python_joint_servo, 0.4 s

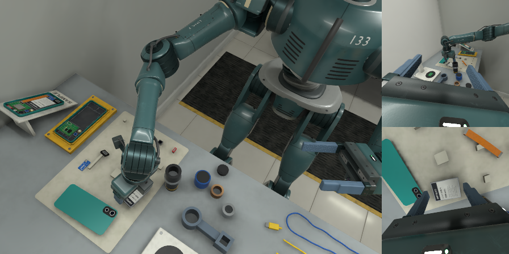R joints 68 26 -68 61 -121 97 129, 580 -248 38, -3 -17 -98, -99 15 0, 83. L joints 9 12 8 137 -104 74 -49, 403 103 277, 49 -87 -7, -83 -44 -36, 110. Torso joints 377. Base. Camera 808 -13 773, -54 -24 -81, -53 84 11
right.servo_j([1.185, 0.459, -1.183, 1.064, -2.108, 1.690, 2.244])
right.gripper.move(0.083)
left.servo_j([0.158, 0.214, 0.136, 2.385, -1.807, 1.297, -0.858])
left.gripper.move(0.110)
torso.move(0.377)
base.move(0.000, 0.000, 0.000)

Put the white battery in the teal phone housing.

right.servo_j([1.175, 0.454, -1.185, 1.051, -2.113, 1.676, 2.251])
